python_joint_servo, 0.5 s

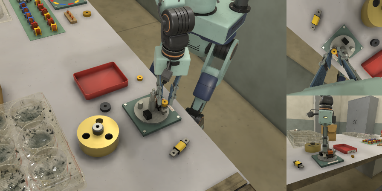R joints 27 53 65 103 -55 62 -159, 499 151 92, 0 0 -100, 61 -79 0, 22. Torso joints 319. Base. Camera 1084 451 755, -59 -39 -71, -59 80 5
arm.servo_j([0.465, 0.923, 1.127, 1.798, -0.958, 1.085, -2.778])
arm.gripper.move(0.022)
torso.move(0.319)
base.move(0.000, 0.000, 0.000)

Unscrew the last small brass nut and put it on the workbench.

arm.servo_j([0.470, 0.903, 1.141, 1.781, -0.930, 1.107, -2.779])
arm.gripper.move(0.013)
